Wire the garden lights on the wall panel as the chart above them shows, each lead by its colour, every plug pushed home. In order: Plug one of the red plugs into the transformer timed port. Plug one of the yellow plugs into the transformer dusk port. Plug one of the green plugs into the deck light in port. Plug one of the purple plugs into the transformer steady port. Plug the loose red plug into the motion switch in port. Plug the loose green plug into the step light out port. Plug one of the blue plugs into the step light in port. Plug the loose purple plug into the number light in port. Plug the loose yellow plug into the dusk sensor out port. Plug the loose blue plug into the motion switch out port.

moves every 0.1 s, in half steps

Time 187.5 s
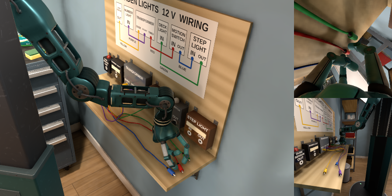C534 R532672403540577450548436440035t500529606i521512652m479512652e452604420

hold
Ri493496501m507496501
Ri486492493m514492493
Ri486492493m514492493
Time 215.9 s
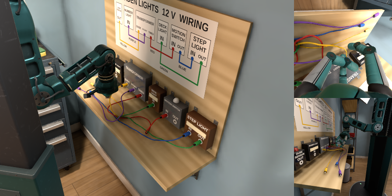C534 R458652485490577563486436576035t500529606i521512652m479512652e414613420

R408502584501468502500
R411504582501470502500
R413508581501470502500
R415516580501470502500
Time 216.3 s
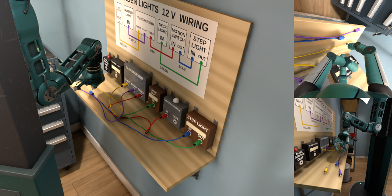C534 R438653503475577559469436571035t500529606i521512652m479512652e417613425

R421528575501474502500
R432538565501478502500
R455546545501484502500
R478546522500492500500
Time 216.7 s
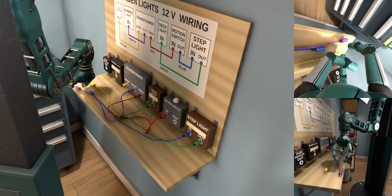C534 R423661516465577553458436564035t500529606i521512652m479512652e418612433

R495530507
R501510502
hold
hold
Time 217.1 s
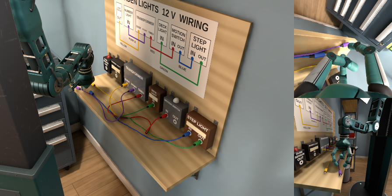C534 R422665517465577553457436564035t500529606i521512652m479512652e418612434

R496512511501504502500
R494524519501508502500
R495530516500508500500
R498528505
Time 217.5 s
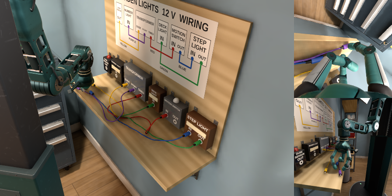C534 R421669520466577555460436566035t500529606i521512652m479512652e418612436

R499518498
R498506496
R498500496
hold
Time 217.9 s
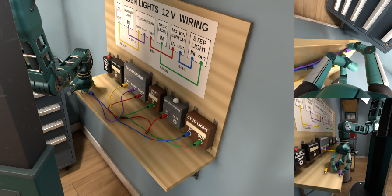C534 R421672519467577555460436566035t500529606i521512652m479512652e418612435

hold
hold
Ri492495500m507496501
Ri486492493m514492493
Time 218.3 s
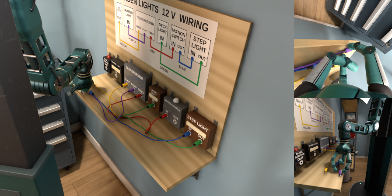C534 R421672519467577555460436566033t500529606i520511652m480511652e418612435

Ri486492493m514492493
Ri486492492m514492492
Ri487492491m513492491
hold
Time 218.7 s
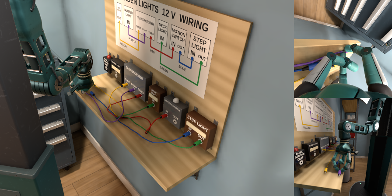C534 R421672519467577555460436566021t500529606i512507649m488507649e418612435

hold
Rt500500498
Rt500500497
hold
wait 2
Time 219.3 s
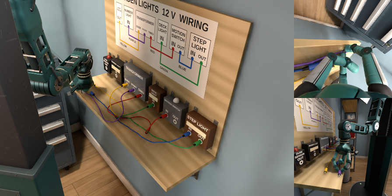C534 R421672519467577555460436566021t500529603i512507649m488507649e418612435

R513476507500502500500
R526454516500510500500
R538442517500530500500
R545444513500552500500
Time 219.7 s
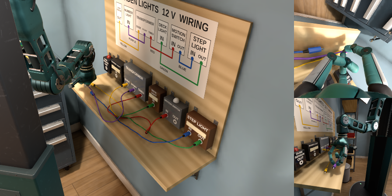C534 R427662522476577560471436571021t500529603i512507649m488507649e419611437

R542458508500566500500
R535476503500570500500
R530488498500570500500
R529494499500570500500
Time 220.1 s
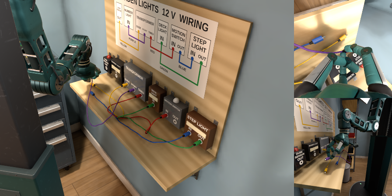C534 R436657523509577563511436576021t500529603i512507649m488507649e418611436

R527498500500572500500
R528498502500572500500
R530500503500572500500
R531502505501570502500
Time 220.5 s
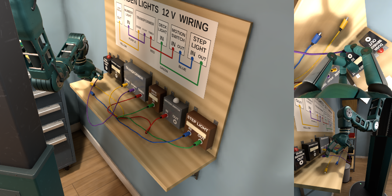C534 R443657523541577550549436559021t500529603i512507649m488507649e417611439

R533502508501566502500
R538502513500562500500
R538504517500546500500
R534506519500528500500
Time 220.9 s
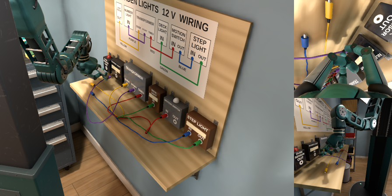C534 R451658525556577530568436536021t500529603i511507649m488507649e419608448

R521502512500514500500
hold
R499500498
hold
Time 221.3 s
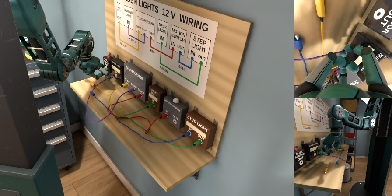C534 R453658526558577528569436533021t500529603i511507649m488507649e420607451

hold
R504500504
R511498508
R514498511
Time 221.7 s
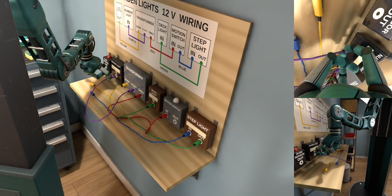C534 R454658527558577528569436533021t500529603i511507649m488507649e420606452

R515498513
R516500514
R519500515
R520498517500500500500
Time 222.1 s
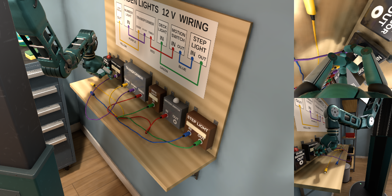C534 R457658529557577527570437534021t500529603i511506648m487507649e422605455

R523498520
R523498520
Rt500500501i489494493
R513498512t500500502
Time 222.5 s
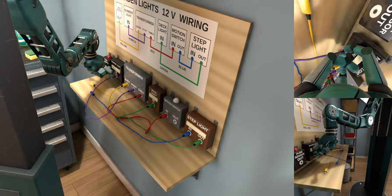C534 R458658530557578527570437534021t500529604i511506648m487507649e423604457

R507498505i488493492
R504498503t500500502
R500498500
R500498500
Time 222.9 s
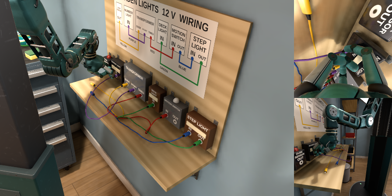C534 R458658530557577527570437534021t500529606i511506648m487507649e422605456

hold
hold
Rt500500498i507504499m495503499
R500500500m493504499
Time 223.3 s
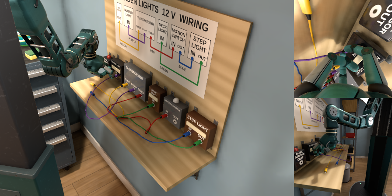C534 R458658530557577528570436533023t500529605i512507647m487508647e422605456

Rt500500499i507504499m493504499
Rt500500501i508505500m493504499
Ri506503503m495503503
Rt500500502i502501503m499501503
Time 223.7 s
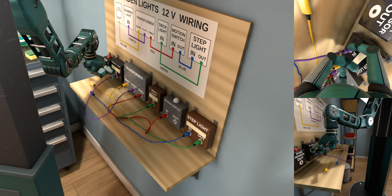C534 R458658530557577528569436533036t500529605i521512648m478513648e422605456

Ri498499503m502499503
Ri498499502m502499502
Ri500500502m501500502
Ri501500502
Rm500500501
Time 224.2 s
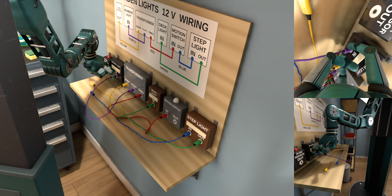C534 R458658530557577528569436534035t500529606i521512652m479512652e422605456

hold
R497496499
R490484494500492500500
R480472487500480500500
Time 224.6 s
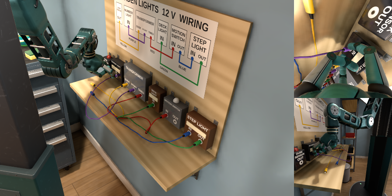C534 R456656529556577530568436537035t500529606i520512652m480512652e422605455

R476472487500462500500
R476482487500446500500
R477492489500436500500
R479498493500430500500
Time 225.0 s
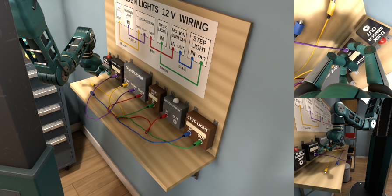C534 R450652527539577551547436561035t500529607i520512652m480512652e420608447

R482500496502428499500
R480502496500428500500
R481502498500430500500
R481504498500430500500
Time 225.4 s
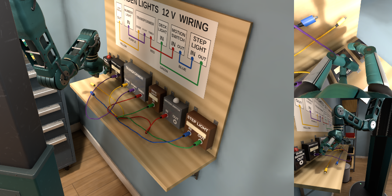C534 R445652527507577564509436576035t500529606i520512652m480512652e421610442

R479510499500428500500
R480516501502430499500
R482526504502434499500
R484536504500440500500
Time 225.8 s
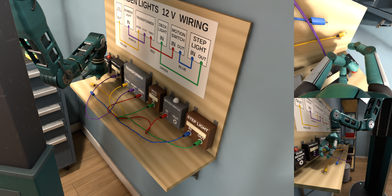C534 R440657527475576559471435570035t500529606i520512652m480512652e424609444

R490546503499458498500
R494548501499478498500
R496530500500492500500
hold
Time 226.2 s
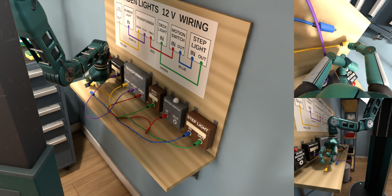C534 R439665527466576555460436565035t500529606i520512652m480512652e425608446

hold
hold
R498502501
R495514507500504500500
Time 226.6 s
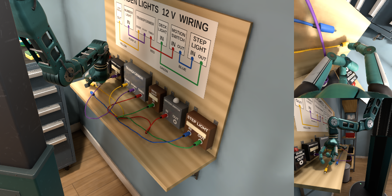C534 R438665527466577555460436565035t500529606i520512652m480512652e425608446

R491526513500508500500
R494530510
R497528504
R500518500
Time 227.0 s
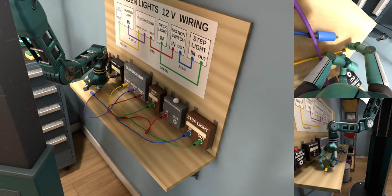C534 R437672529468577556462436567035t500529606i520512652m480512652e425608448

hold
hold
hold
Ri493496501m507496501
Ri486492493m514492493
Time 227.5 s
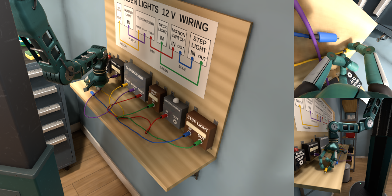C534 R437672529468577556462436567031t500529606i518510653m482510653e425608448

Ri486492493m514492493
Ri486492492m514492492
Ri487492491m513492491
hold
hold
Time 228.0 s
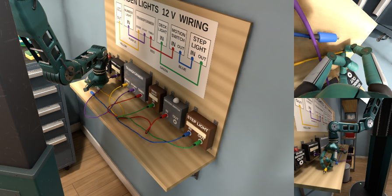C534 R437672529468577556462436567021t500529606i512507649m488507649e425608448

hold
Rt500500497
hold
hold
hold
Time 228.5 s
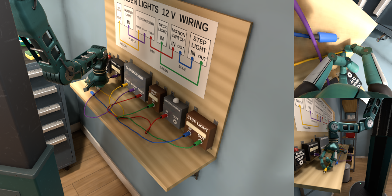C534 R437672529468577556462436567021t500529604i512507649m488507649e425608448

R497494499500514500500
R495488498500530500500
R492484497500544500500
R492478497500556500500
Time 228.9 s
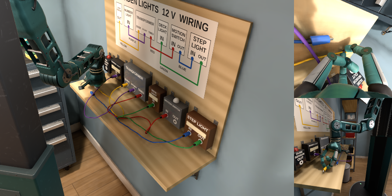C534 R437669529480577561476436573021t500529603i512507649m488507649e422609444

R490476498500562500500
R489474501500566500500
R490474503500566500500
R492474506500566500500
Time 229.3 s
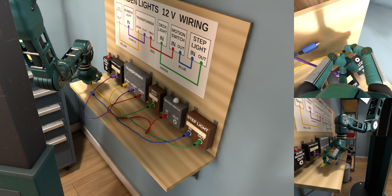C534 R435664529511577563513436576021t500529604i512507649m488507649e418610441

R493476513500568500500
R494478519501568502500
R496480529501566502500
R500484540500564500500
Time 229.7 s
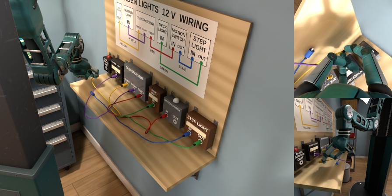C534 R435659532540577550548436560021t500529603i511507649m488507649e416608448

R505492555500556500500
R510498564501548502500
R509498558501538502500
R506498544500528500500
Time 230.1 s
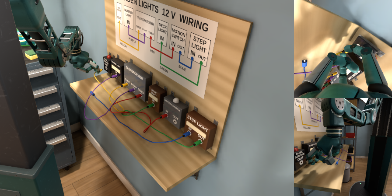C534 R437658544556577532567436538021t500529604i511506649m488507649e415599467

R503498523500516500500
hold
hold
hold
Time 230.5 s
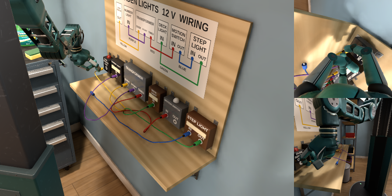C534 R437658547558577527569436533021t500529603i511506649m488507649e415595472

hold
hold
R507500505
R512500510
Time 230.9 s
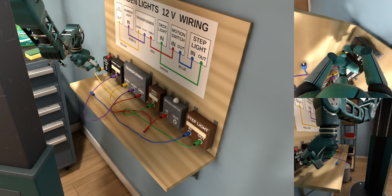C534 R438658548558577528569436533021t500529603i511506649m488507649e415595472

R515498513501500502500
R517500512
R516500514
R517498516500500500500
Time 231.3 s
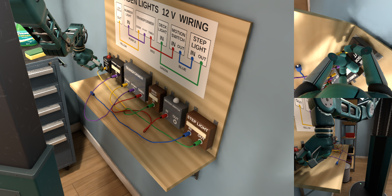C534 R441658550557577527570437533021t500529604i511506648m487507649e417593475

R521496519t500499499
R521496521t500499500
R520498521i489494493
Rt500500501
